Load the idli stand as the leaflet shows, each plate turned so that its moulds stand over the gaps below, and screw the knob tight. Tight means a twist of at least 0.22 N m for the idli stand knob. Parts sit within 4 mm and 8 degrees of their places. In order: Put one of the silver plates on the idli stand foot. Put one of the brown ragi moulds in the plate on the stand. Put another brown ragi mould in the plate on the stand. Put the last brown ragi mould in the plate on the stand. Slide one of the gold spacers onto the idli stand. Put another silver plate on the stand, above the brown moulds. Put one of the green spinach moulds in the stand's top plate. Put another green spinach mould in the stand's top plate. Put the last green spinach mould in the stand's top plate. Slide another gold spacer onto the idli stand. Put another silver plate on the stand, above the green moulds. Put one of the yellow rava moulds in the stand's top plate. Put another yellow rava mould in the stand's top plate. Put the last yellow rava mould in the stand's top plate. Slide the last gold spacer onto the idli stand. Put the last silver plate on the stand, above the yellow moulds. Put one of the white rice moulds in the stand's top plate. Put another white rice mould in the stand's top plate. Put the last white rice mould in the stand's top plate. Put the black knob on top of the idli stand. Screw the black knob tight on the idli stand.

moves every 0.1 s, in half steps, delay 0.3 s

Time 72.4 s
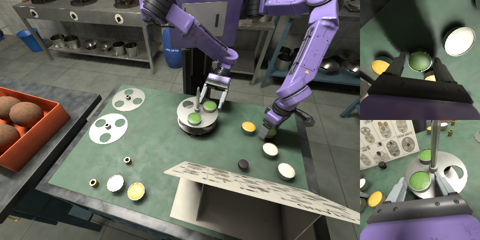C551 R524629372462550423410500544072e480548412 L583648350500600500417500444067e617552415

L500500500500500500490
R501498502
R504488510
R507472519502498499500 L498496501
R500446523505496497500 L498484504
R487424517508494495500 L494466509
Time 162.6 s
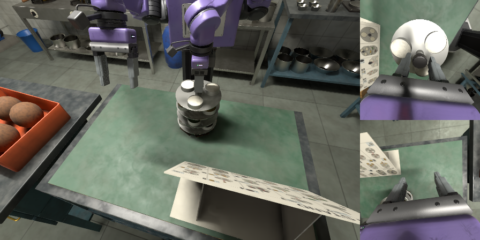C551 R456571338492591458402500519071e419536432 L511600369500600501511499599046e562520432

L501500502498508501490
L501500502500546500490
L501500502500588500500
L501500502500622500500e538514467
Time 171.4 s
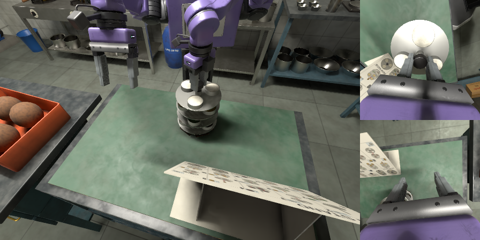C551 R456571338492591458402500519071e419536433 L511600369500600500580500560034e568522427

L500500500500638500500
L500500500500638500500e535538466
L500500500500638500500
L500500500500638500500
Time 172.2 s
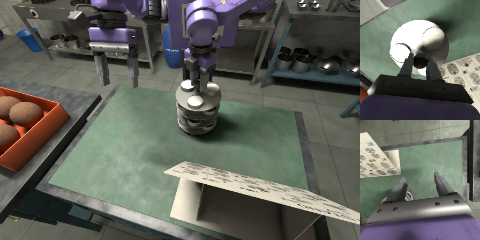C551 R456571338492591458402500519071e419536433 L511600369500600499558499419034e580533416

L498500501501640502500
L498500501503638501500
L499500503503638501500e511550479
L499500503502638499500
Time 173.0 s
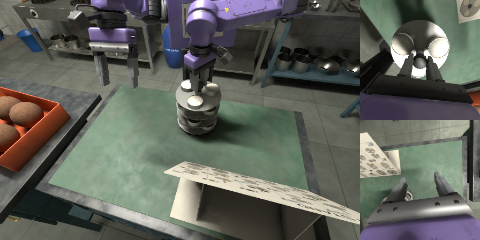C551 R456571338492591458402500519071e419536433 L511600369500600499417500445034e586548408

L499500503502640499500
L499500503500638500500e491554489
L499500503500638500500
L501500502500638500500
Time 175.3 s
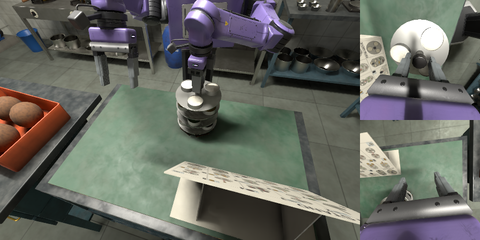C551 R456571338492591458402500519071e419536432 L511601370500600500536500593046e582575404

L502498499500362500500e515452502
L500498500501362502500
L500500500501362502500e512456504
L500498500500362500500
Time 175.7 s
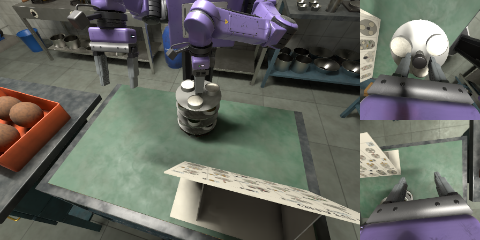C551 R456571338492591458402500519071e419536432 L511601370500600500489500599046e584570404

L500498500500362500500e507454507
L500498500500362500500
L500500500500362500500e502454511
L500498500500360500500
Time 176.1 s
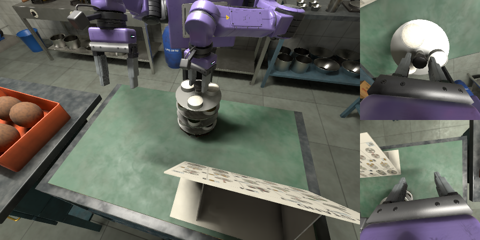C551 R456571338492591458402500519071e419535433 L511601369500600500421500561046e586562405

L500498500500360500500e500452514
L500498500500362500500
L501500502500362500500e495456515
L502500499499362498500
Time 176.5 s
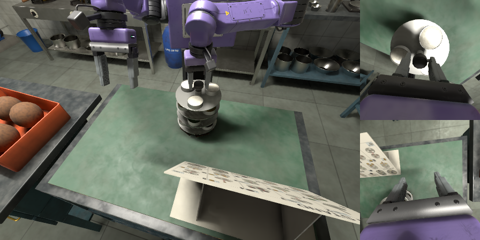C551 R456571338492591458402500519071e419536433 L511601369500600500401500485046e586553407

L501500502500362500500e490456518
L500498500500362500500
L500498500500362500500e485458521
L502498499500362500500
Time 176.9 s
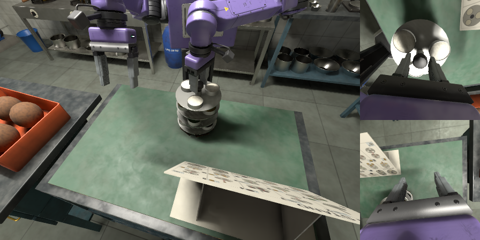C551 R456571338492591458402500519071e419535433 L511601369500600500442500418046e585545409

L500500500500362500500
L500500500500362500500e479458527
L500500500500362500500
L500498500500360500500e475464528
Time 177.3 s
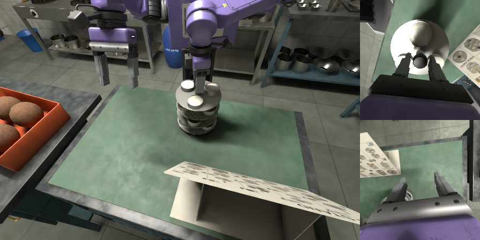C551 R456571338492591458402500519071e419535433 L511601369500600500518500402046e582538413

L501498502500360500500
L501498502500362500500
L500498500500362500500e468470532
L500500500500362500500
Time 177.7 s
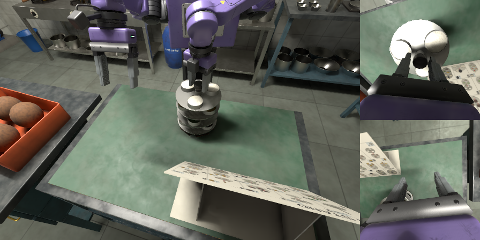C551 R456571338492591458402500519071e419535433 L511601369500600500583500445046e578531417

L500498500500362500500
L502500499500362500500
L500498500500386500500e470482528
L500500500498428501500
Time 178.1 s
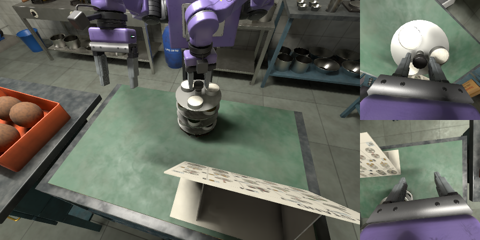C551 R456571338492591458402500519071e419536432 L511601370500600500598500522046e573525423

hold
L502500499500492500500
hold
hold
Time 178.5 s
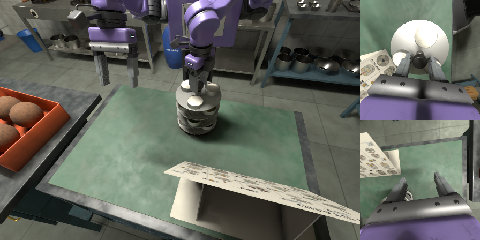C551 R456571338492591458402500519071e419535432 L511600370500600500562500579046e567522427

hold
L501500502500500500460
L501500502500500500460
L501500502500500500462
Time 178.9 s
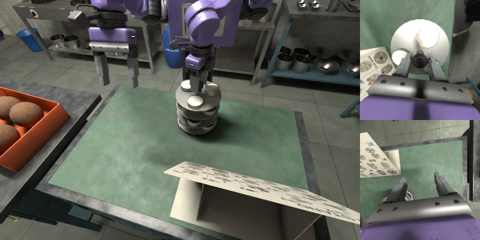C551 R456571338492591458402500519071e419535432 L511601369500600500559500581046e567522428

hold
L501500502500508500500
L501500502500546500500
L501500502500588500500
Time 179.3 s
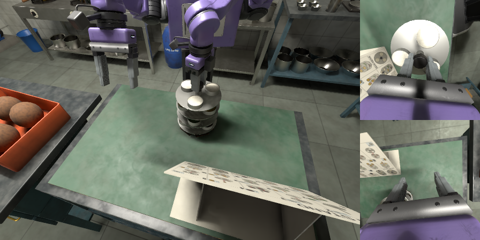C551 R456571338492591458402500519071e419535433 L511601369500600500559500581034e567522428

L501500502500622500500e535520469
L501500502500634500500
L501500502500638500500
L501500502500638500500e539534464
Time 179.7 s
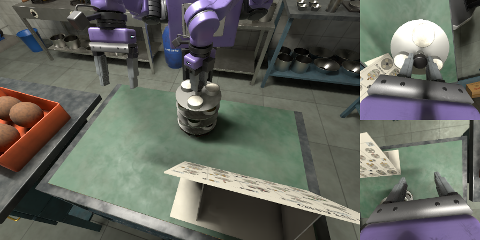C551 R456571338492591458402500519071e419535433 L511601369500600500580500560034e568522426

L501500502503640501500
L501500502502640499500
L501500502502640499500e529540468
L501500502500638500500
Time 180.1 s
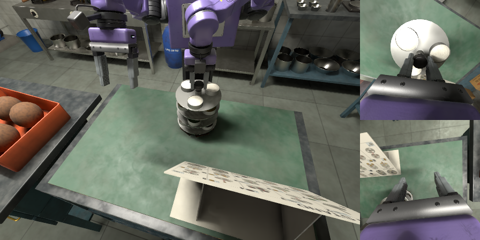C551 R456571338492591458402500519071e419536433 L511601369500600499599500485034e575526421

L501500502500638500500
L501500502501638502500e524546471
L501500502500638500500
L501500502502638499500e518552472
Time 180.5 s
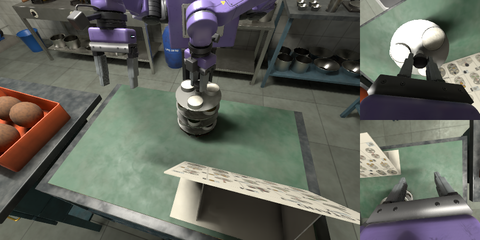C551 R456571338492591458402500519071e419536433 L511601369501600500558499418034e580533416

L501500502502638499500
L501500502502638499500
L501500502503638501500e511550479
L501500502503640501500
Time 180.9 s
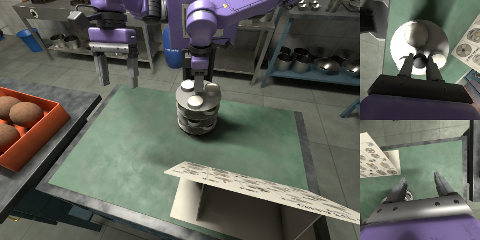C551 R456571338492591458402500519071e419536433 L511601369500600499482499402034e584540412

L501500502502640499500e506554482
L501500502500640500500
L501500502500638500500
L501500502500638500500e497548488
